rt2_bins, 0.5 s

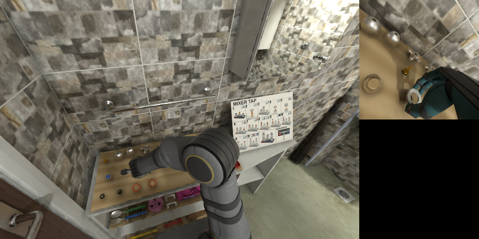R 441 168 45, 3 -1 -100, 94 -34 4, 28, tips 13 18 105, 21 59 105, 5 58 106. Camera 22 136 668, 75 -21 -63, -27 -96 0

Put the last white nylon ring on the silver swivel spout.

0 138 60 164 128 128 123 213 128 129 127 128 128 128 128 128 128
